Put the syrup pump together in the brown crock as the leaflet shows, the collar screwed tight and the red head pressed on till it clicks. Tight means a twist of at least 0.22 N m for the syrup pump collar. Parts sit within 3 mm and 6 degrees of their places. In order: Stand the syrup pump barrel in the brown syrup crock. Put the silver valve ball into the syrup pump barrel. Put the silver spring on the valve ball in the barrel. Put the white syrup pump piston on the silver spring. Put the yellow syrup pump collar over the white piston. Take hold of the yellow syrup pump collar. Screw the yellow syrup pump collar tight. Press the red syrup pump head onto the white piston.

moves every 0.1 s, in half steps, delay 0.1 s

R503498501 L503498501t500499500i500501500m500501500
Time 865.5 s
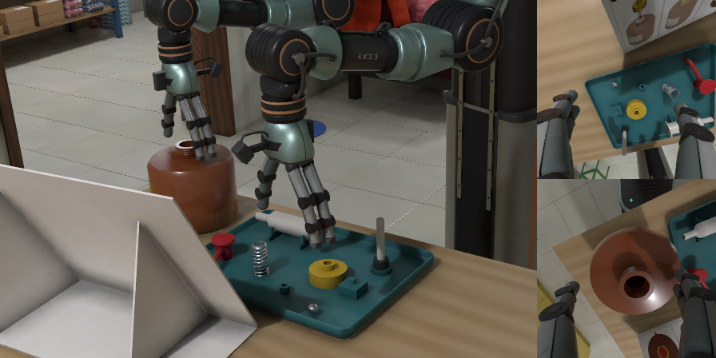C523 R452625599500600500554500416126t500425646i512574647m488574647e518577643 L497625512500600500446500584126t500575645i512426647m488426647e564575554

R503492501 L505498502500508500500t500491500i500509500m500509500
R503490501 L508498503500520500500t500488500i500512500m500512500
L508498503500520500500t500489500i500511500m500511500
L504498500500510500500t500492500i500511500m500511500
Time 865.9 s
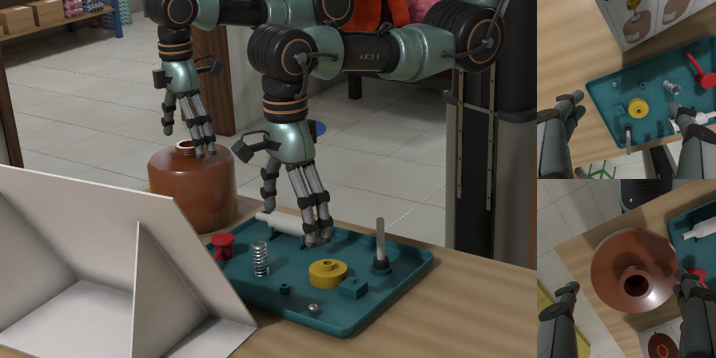C523 R452624599500600500554500416126t500425646i512574647m488574647e518577643 L497625512500600500455500589109t500564646i512438647m488438647e565575554

Lt500493500i500511500m500511500
L501498502t500494500i500511500m500511500
Lt500494500i500511500m500511500
Lt500494500i500511500m500511500
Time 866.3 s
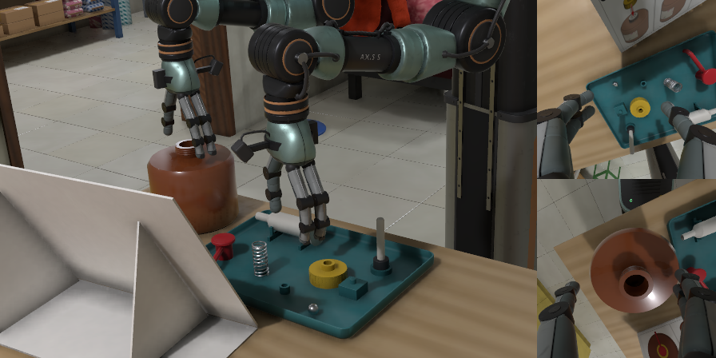C523 R452624599500600500554500416126t500425646i512574647m488574647e518577643 L497625512500600500456500590090t500556646i512449647m488449647e565575554

Lt500493500i500511500m500511500
R504496503 L504496503t500492500i500511500m500511500
Lt500491500i500505500m500505500
Lt500491500i500505500m500505500
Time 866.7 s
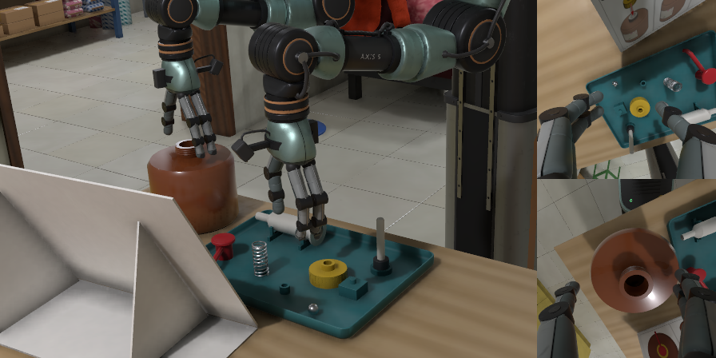C523 R452624600500600500554500416126t500425646i512574647m488574647e518577643 L498625512500600500456500590069t500548646i512462647m488462647e565575554

Lt500491500i500504500m500504500
L501498502t500490500
Lt500492499i500508499m500508499
Lt500497500i500501500m500501500
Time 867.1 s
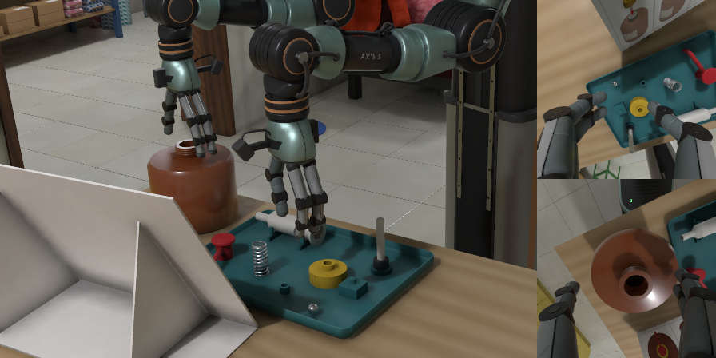C523 R452624600500600500554500416126t500425646i512574647m488574647e518577643 L498625512500600500456500590051t500535646i512467647m488467647e565575554

R500494504 L503498501500504500500t500499500
R496482511 L505498502500514500500i500498500m500498500
R491468518 L508498503500528500500
R485456525 L512500503498544501500
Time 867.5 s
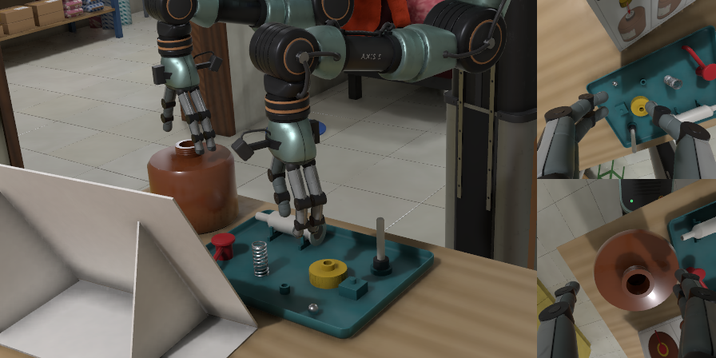C523 R451622601500600500554500416126t500425646i512574647m488574647e518577643 L498625512500600500462500592050t500535646i512467647m488467647e565575554

R484452528 L517500503498554501500
R489460523 L520502504500560500500
R493472517 L518500505500562500500
L518500505500564500500
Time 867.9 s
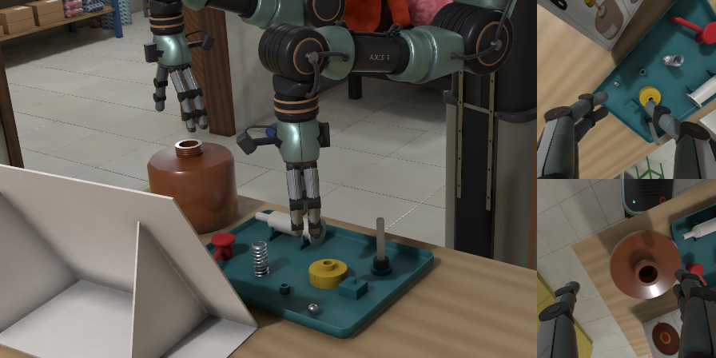C523 R448613606500600500554500416126t500425646i512574647m488574647e514577646 L501625512500600500500500600050t500534646i512467647m488467647e568576555

R499494503 L520500504500564500500
L519500502500564500500
L519500502500562500500
L520500504500564500500
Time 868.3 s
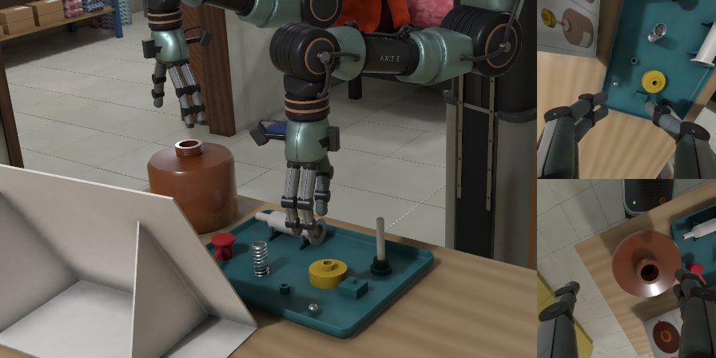C523 R448612606500600500554500416126t500425646i512574647m488574647e512577647 L505626513500600500550500587050t500534646i512467647m488467647e572578556

L521500503500562500500
L521500503500562500500
L521500503500564500500
R503498501 L521498503500564500500
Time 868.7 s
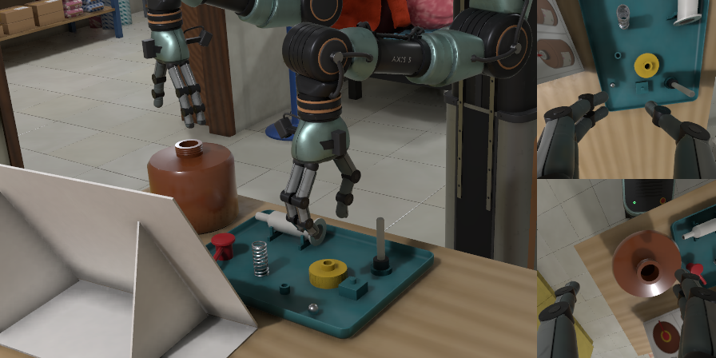C523 R448612606500600500554500416126t500425646i512574647m488574647e512577647 L509626513500600500583501556050t500534646i512467647m488467647e576579556

L521500503500562500500
L522502505500562500500
L520502504500564500500
L521502506500566500500
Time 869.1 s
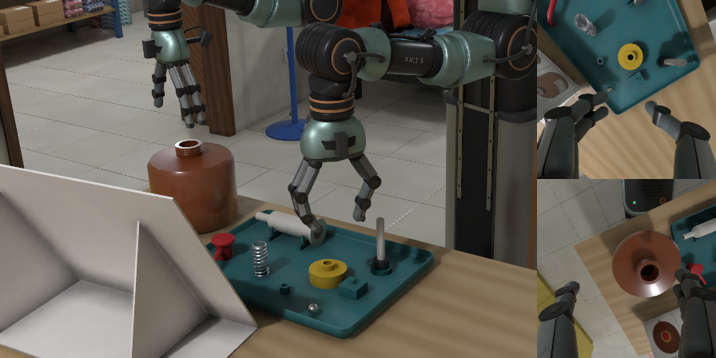C523 R448612606500600500554500416126t500425646i512574647m488574647e512577647 L513627514499600500598501519050t500534646i512467647m488467647e579580556

L520500504500564500500
L520500504499562498500
L520502504499562498500
L520500504500564500500
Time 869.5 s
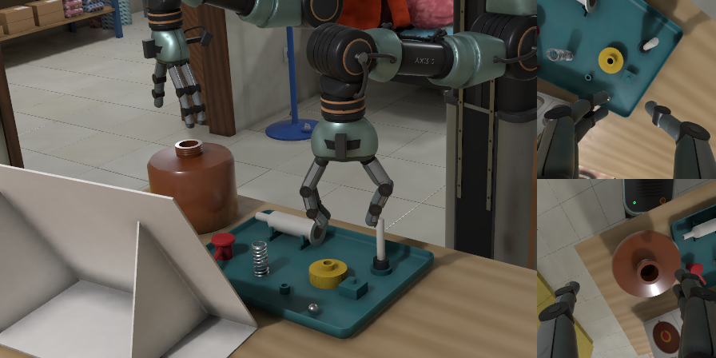C523 R448612606500600500554500416126t500425646i512574647m488574647e513577647 L517627514500600500595500469050t500534646i512467647m488467647e584581557

L520500504500566500500
L520498504500564500500
L520496504500562500500
L520496504500564500500
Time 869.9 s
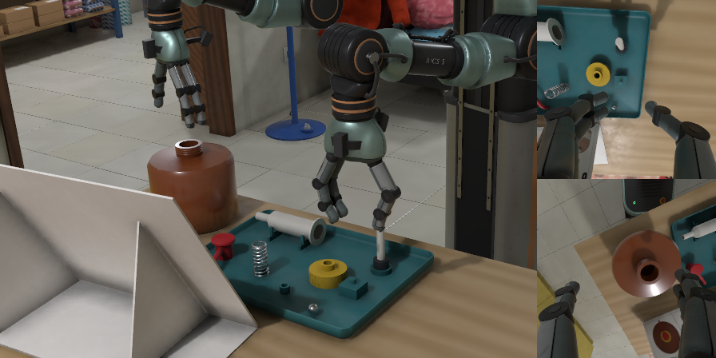C523 R448612606500600500554500416126t500425646i512574647m488574647e512577647 L521627515500600500571500429050t500534646i512467647m488467647e588581557

L520498504500562500500
L520498504500564500500
L520500504500562500500
L518504505500558500500
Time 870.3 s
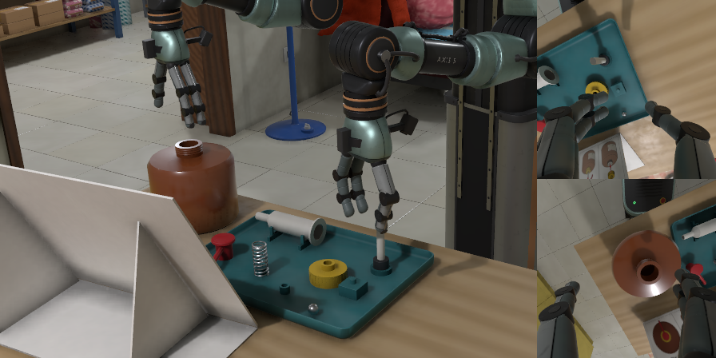C523 R448612606500600500554500416126t500425646i512574647m488574647e512577647 L524627515500600500538500407050t500534646i512467647m488467647e591581557

L515508504498550501500
L512514503498536501500
L508516503500522500500
L505510502
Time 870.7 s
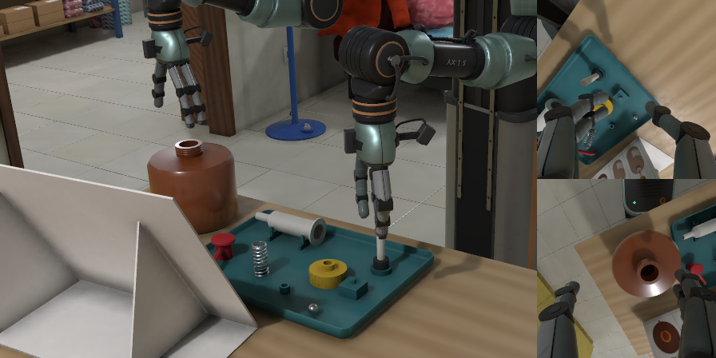C523 R448612606500600500554500416126t500425646i512574647m488574647e512577647 L527630516500600500506500400050t500534646i512467647m488467647e595582558

hold
hold
hold
L501498502 B499501497
B496502488
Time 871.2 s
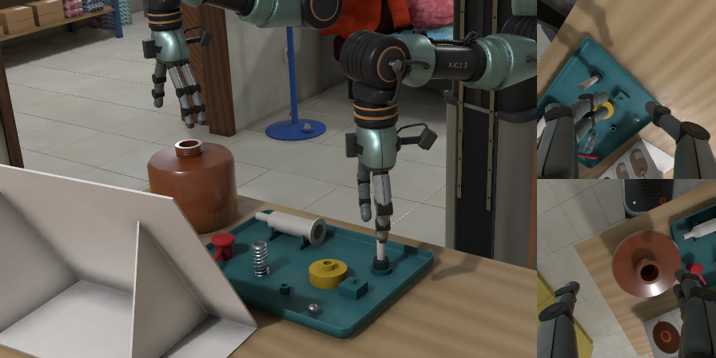C523 R448612606500600500554500416126t500425646i512574647m488574647e512577647 L527631516500600500505500400050t500534646i512467647m488467647e595582557

B493504475
B489507462
B486510451
B483511442
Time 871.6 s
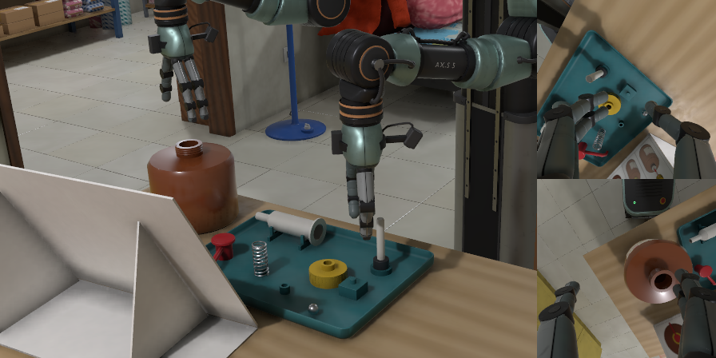C523 R450612617500600500547500412126t500425646i512574647m488574647e517577651 L522631520500600500497500400050t500534646i512467647m488467647e593582557

B481513433
B478515425
B477516420
B478515421
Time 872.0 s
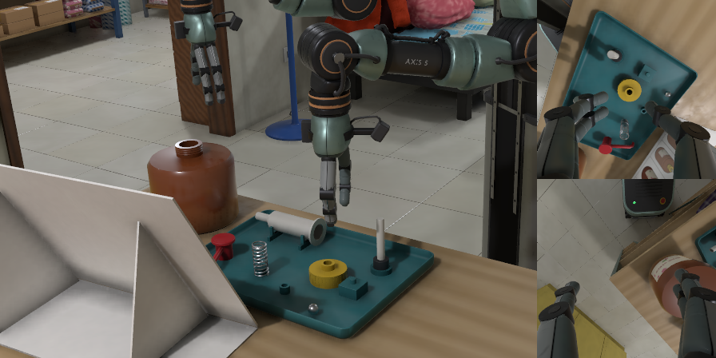C523 R463612645500600500525500403126t500425646i512574647m488574647e537577664 L510631535500600500474500403050t500534646i512467647m488467647e588582554

B478516420
B478515423
B479515426
B481513432
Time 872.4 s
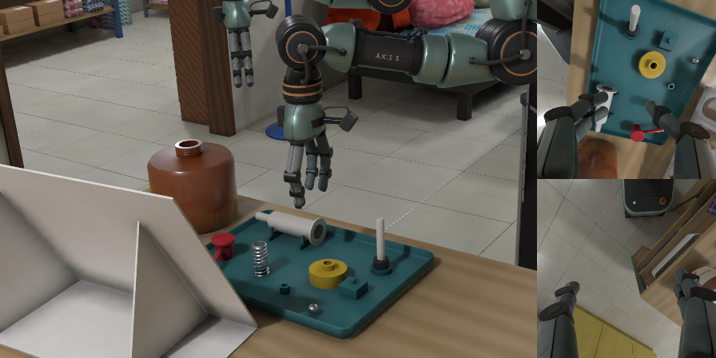C523 R478612667500600500505500400126t500425646i512574647m488574647e552577670 L503631550500600500455500411050t500534646i512467647m488467647e583582553

B483511442
B486509450
B489507462
B493505474
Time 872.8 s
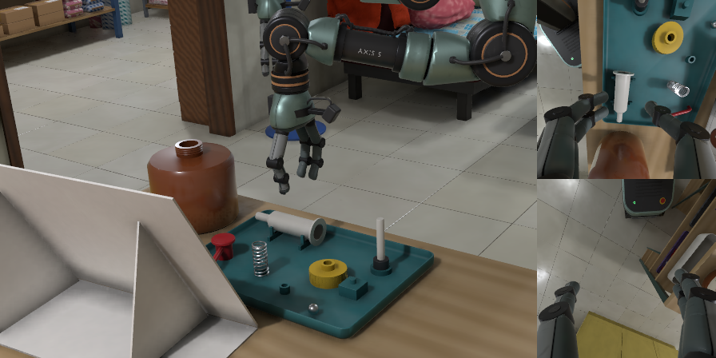C523 R494612682500600500489500401126t500425646i512574647m488574647e568577674 L499630563500600500441500419050t500534646i512467647m488467647e578582553

B496502487
hold
hold
hold
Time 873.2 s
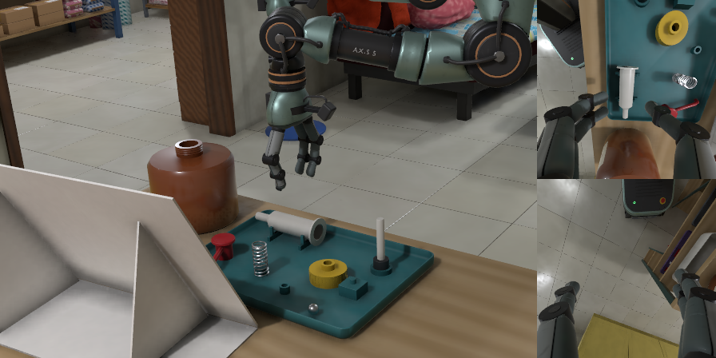C523 R497612685500600500486500401126t500425646i512574647m488574647e573577674 L498631565500600500438500421050t500534646i512467647m488467647e577582553

hold
hold
L504514498
L503532496
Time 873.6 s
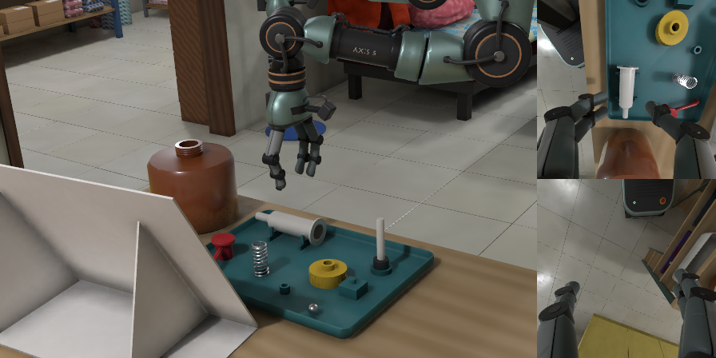C523 R497612685500600500486500401126t500425646i512574647m488574647e573577674 L498631565500600500438500421050t500534646i512467647m488467647e577582553

L503546496
L503552496
L504556498
L504552498
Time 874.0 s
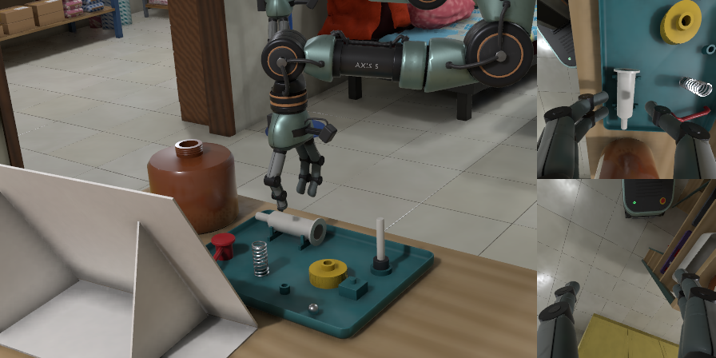C523 R497612685500600500486500401126t500425646i512574647m488574647e573577674 L499641565500600500438500421050t500534646i512467647m488467647e578582553

L502548499
L502542499t500495500i500504500m500504500
L501530502t500494500i500505500m500505500
L501518502t500494500i500505500m500505500
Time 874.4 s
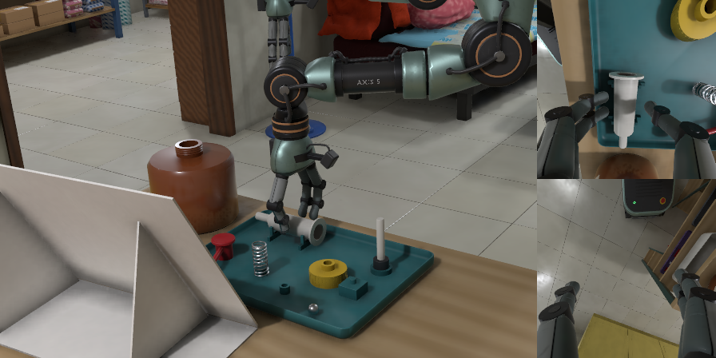C523 R497612685500600500486500401126t500425646i512574647m488574647e573577674 L499652564500600500438500421044t500531646i512470647m488470647e577582554

L503508501t500494500i500505500m500505500
L503502501t500494500i500505500m500505500
Lt500494500i500505500m500505500
Lt500494500i500505500m500505500
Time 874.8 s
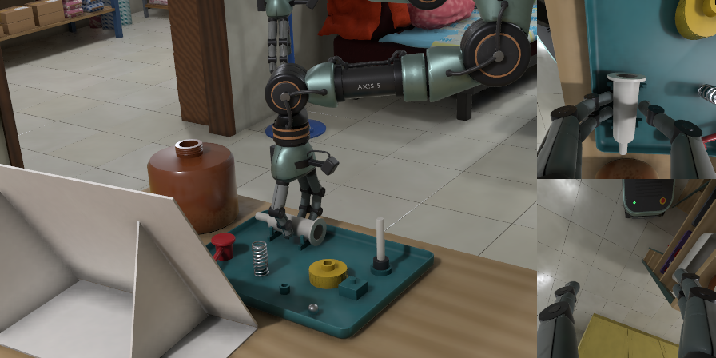C523 R497612685500600500486500401126t500425646i512574647m488574647e573577674 L499653565500600500438500421032t500524646i512475647m488475647e577582555

Lt500499500i500505500m500505500
Lt500492497i500505498m500505498
Lt500485494i500510497m500510497
Lt500478491i500514495m500514495
L502494499t500480492
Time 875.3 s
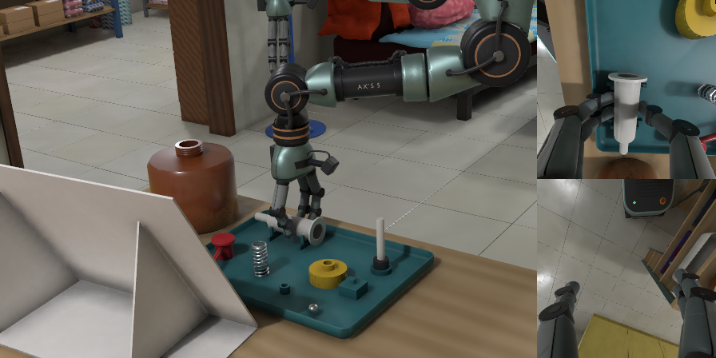C523 R497612685500600500486500401126t500425646i512574647m488574647e573577674 L499653565500600500438500421028t500522645i512477646m488477647e577582555

L502478499i500515495m500515495
L502458499502498499500
L499440503509488496500
L495430503517476494500
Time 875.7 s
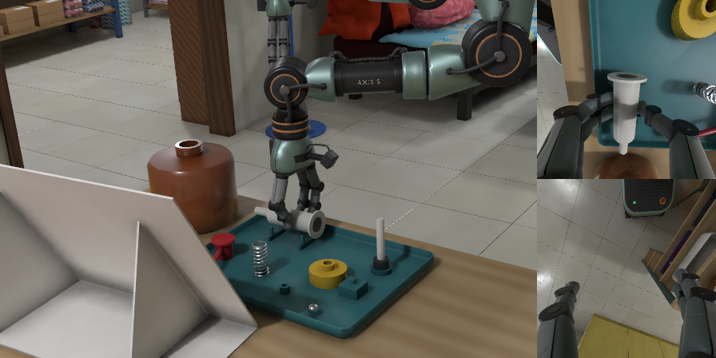C523 R497612685500600500486500401126t500425646i512574647m488574647e573577674 L498649565500600501439500421027t500521645i512477646m488477646e577582554

L489430505526464490500
L485436510532456484500
L484442512536452478500
L482440513540450476500
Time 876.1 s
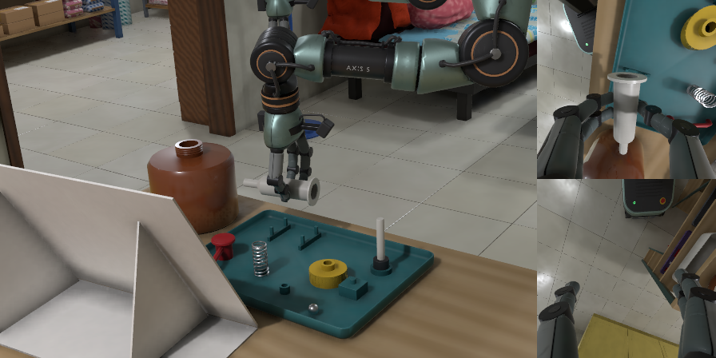C523 R497612685500600500486500401126t500425646i512574647m488574647e573577674 L496635566505598518460518410027t500521645i512477646m488477646e573580545

L480438519542448473500
L476436523543446470500
L469440528545444469500
L467446532545444469500
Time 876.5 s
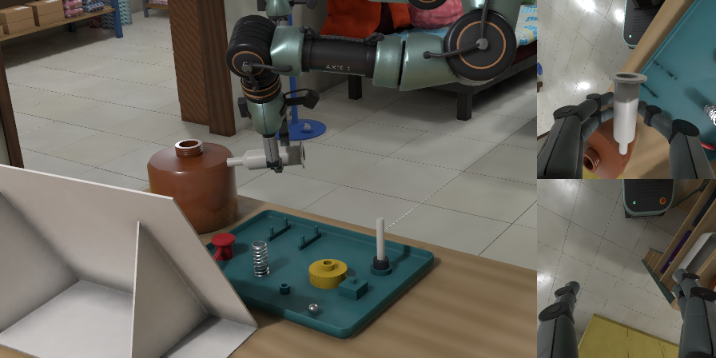C523 R497612685500600500486500401126t500425646i512574647m488574647e573577674 L492622571510587548500548412027t500521645i512477646m488477646e565575534

L461448534545446469500
L457448534544448467500
L452444534545448465500
L451444533544450463500
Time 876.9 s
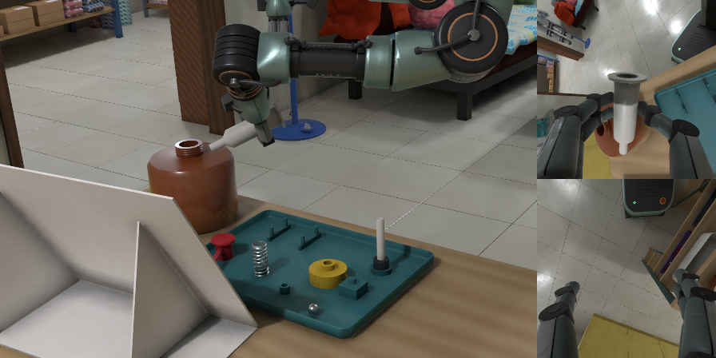C523 R497612685500600500486500401126t500425646i512574647m488574647e573577674 L483611578504565575543567440027t500521645i512477646m488477646e561572529

L451446533546454462500
L452450534547456464500
L456460533545458465500
L459468531542458464500
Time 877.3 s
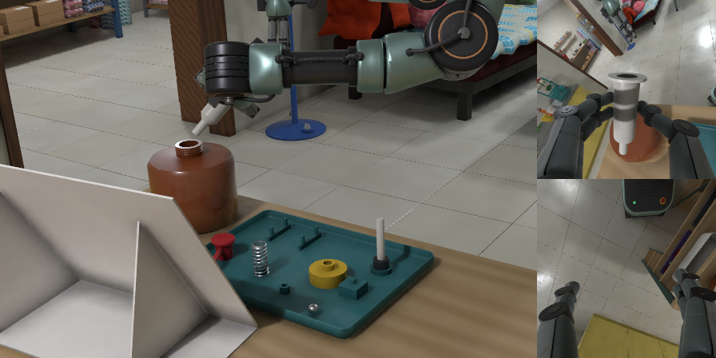C523 R497612685500600500486500401126t500425646i512574647m488574647e573577674 L472600585489539592575563482027t500521645i512477646m488477646e558571531

L463478529542460464500
L465488528541462465500
L467498523539466466500
L468506520538466464500
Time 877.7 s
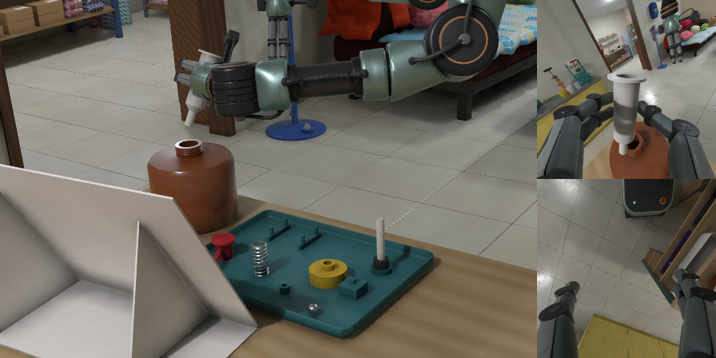C523 R497612685500600500486500401126t500425646i512574647m488574647e573577674 L463595591470516594589540522027t500521645i512477646m488477646e560574535

L474516515534468466500
L479524512530472470500
L488526508521480479500
L495524504512488488500
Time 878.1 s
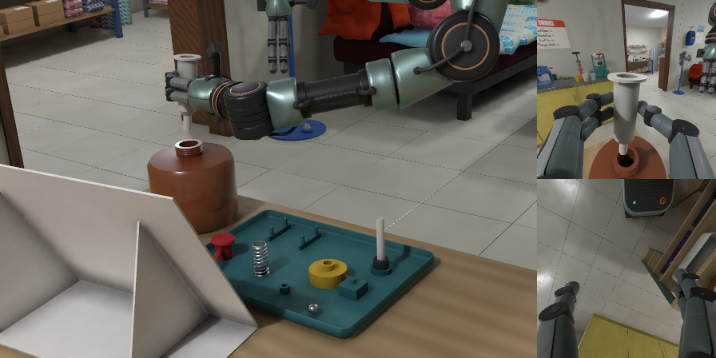C523 R497612685500600500486500401126t500425646i512574647m488574647e573577674 L456598594451502587587509549027t500521645i512477646m488477646e562577542

L499516503506494495500
hold
L500498500500498500500
hold
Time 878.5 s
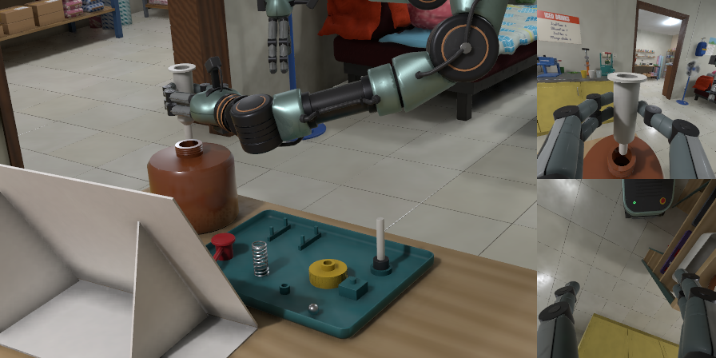C523 R497612685500600500486500401126t500425646i512574647m488574647e573577674 L455602595446500584584500554027t500521645i512477646m488477646e562577544

hold
hold
L503500501
L502504504
L500508504
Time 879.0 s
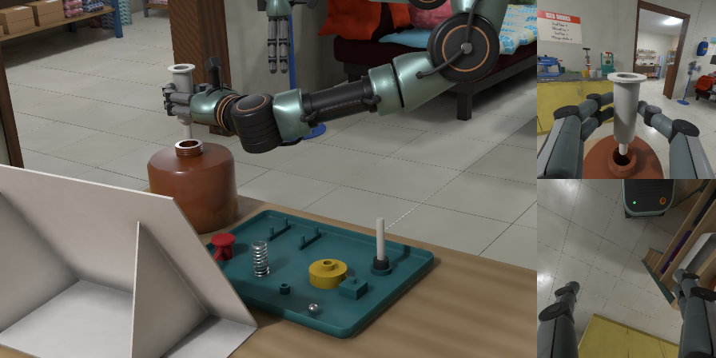C523 R497612685500600500486500401126t500425646i512574647m488574647e573577674 L455602595446500584584500554027t500521645i512477646m488477646e563577544

L501510502
L503508501
L503508501
L503508501
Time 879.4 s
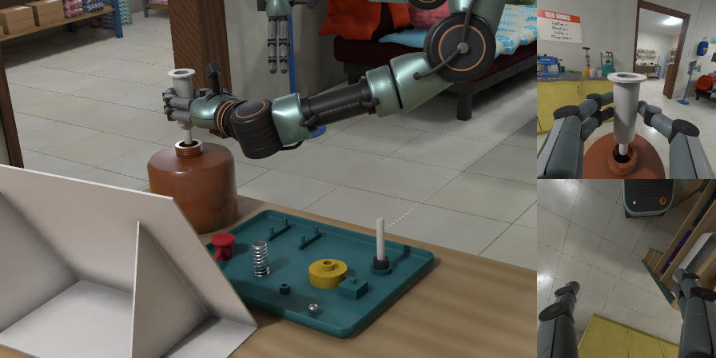C523 R497612685500600500486500401126t500425646i512574647m488574647e573577674 L454604595446500584584500554027t500521645i512477646m488477646e562577545

L503510501
L503510501
L502508499
L502508499t500482494i500516495m500516495
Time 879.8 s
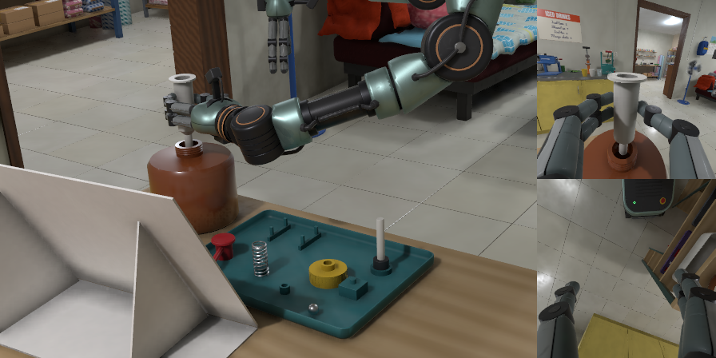C523 R497612685500600500486500401126t500425646i512574647m488574647e573577674 L454607595446500584584500554027t500521645i512477646m488477646e560577546

L503508501
L503510501
L503510501
L503508501
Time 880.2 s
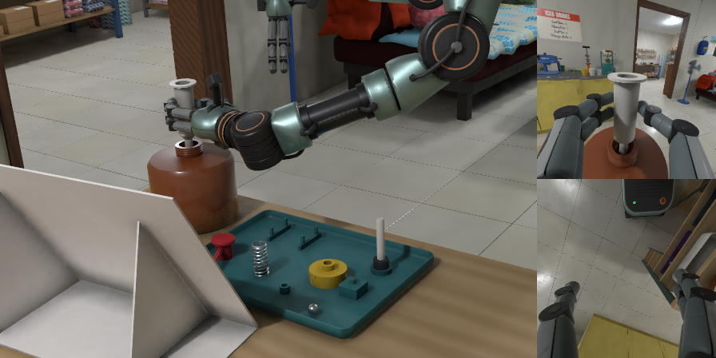C523 R497612685500600500486500401126t500425646i512574647m488574647e573577674 L454609595446500584584500554027t500521645i512477646m488477646e560577546

L503508501
L503508501
L503510501
L503510501
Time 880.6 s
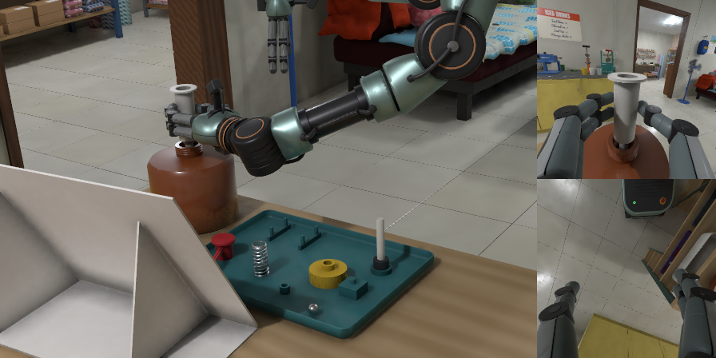C523 R497612685500600500486500401126t500425646i512574647m488574647e573577674 L454611595446500584584500554027t500521645i512477646m488477646e558577547

L501508502
L503508501
L502508499
L502510499
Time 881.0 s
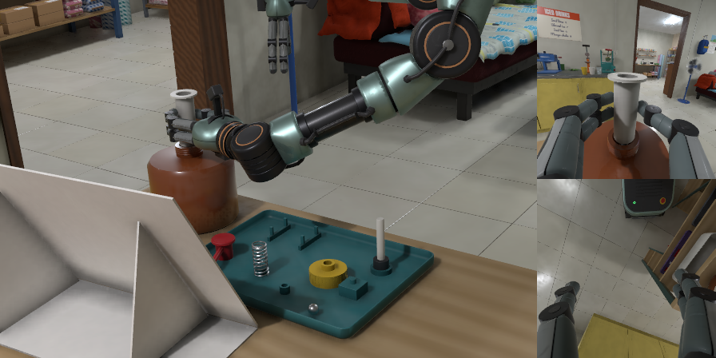C523 R497612685500600500486500401126t500425646i512574647m488574647e573577674 L454613595446500584584500554027t500521645i512477646m488477646e557576548

L503496501
hold
hold
hold
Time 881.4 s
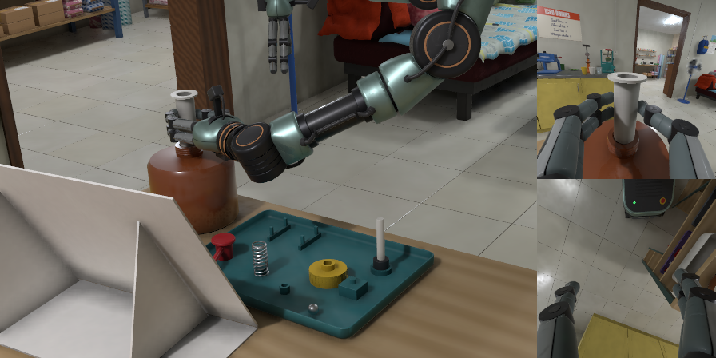C523 R497612685500600500486500401126t500425646i512574647m488574647e573577674 L454613595446500584584500554027t500521645i512477646m488477646e557576548

hold
hold
hold
L503498501
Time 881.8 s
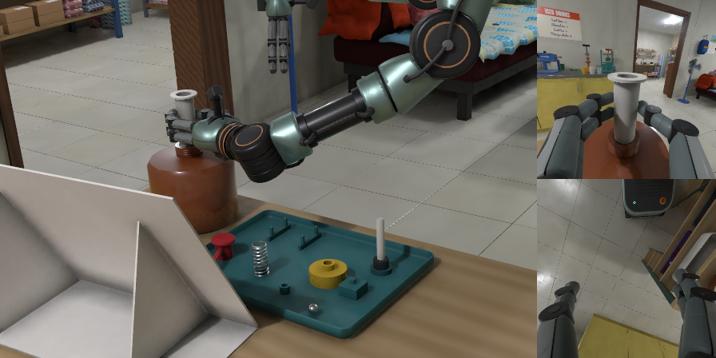C523 R497612685500600500486500401126t500425646i512574647m488574647e573577674 L454613595446500584584500554027t500521645i512477646m488477646e557576548

L503502501
L503506501
L503498501
hold
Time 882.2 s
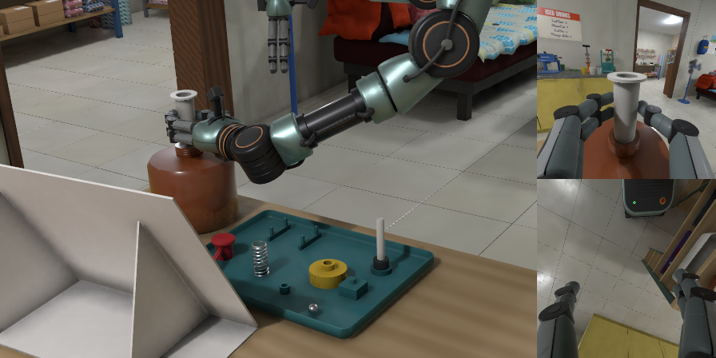C523 R498612685500600500486500401126t500425646i512574647m488574647e573577674 L454614595446500584584501554027t500521645i512477646m488477646e556576548

hold
hold
hold
hold
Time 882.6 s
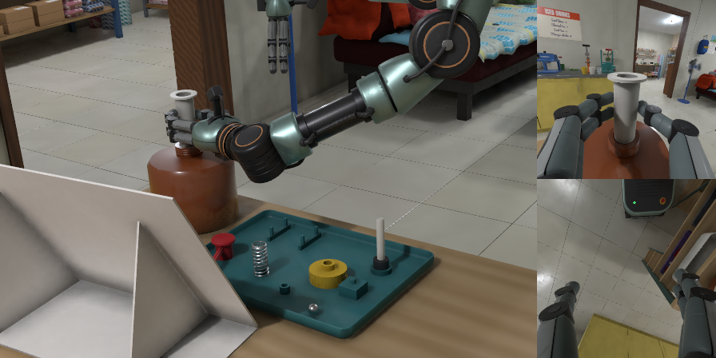C523 R497612685500600500486500401126t500425646i512574647m488574647e573577674 L454613595446500584584500554027t500521645i512477646m488477646e557576548

hold
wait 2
L502502499
L502506499
L503510501
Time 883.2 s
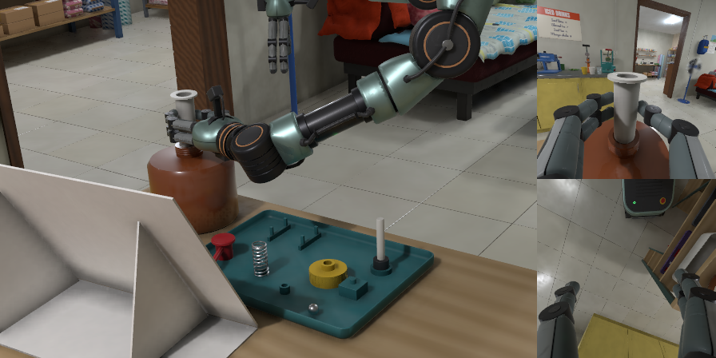C523 R497612685500600500486500401126t500425646i512574647m488574647e573577674 L454614595446500584584500554027t500521645i512477646m488477646e557576548

L503496501
L501496502
hold
hold
